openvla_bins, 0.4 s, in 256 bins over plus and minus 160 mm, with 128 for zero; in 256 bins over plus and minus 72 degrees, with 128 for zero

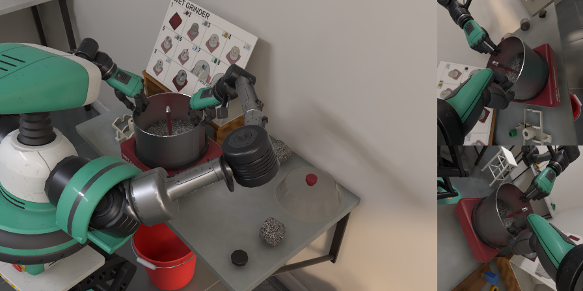R -42 -64 1330, 4 59 81, -96 -20 20, 0, tips 16 49 120, 24 59 126, 6 60 126, -10 43 56, -22 42 51. L -251 -108 1380, 7 59 80, -95 -20 23, 0, tips 17 -48 120, 23 -59 127, 7 -59 126, -10 -43 56, -22 -42 51. Base. Camera 1050, 0 -75 -67

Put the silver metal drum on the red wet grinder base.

125 126 129 128 128 128 0 128 130 125 129 132 130 128 131 131 128 128 128 128 128 128 131 129 127 128 128 128 1 129 125 125 128 125 130 128 125 131 128 128 128 128 128 128 128 128 128
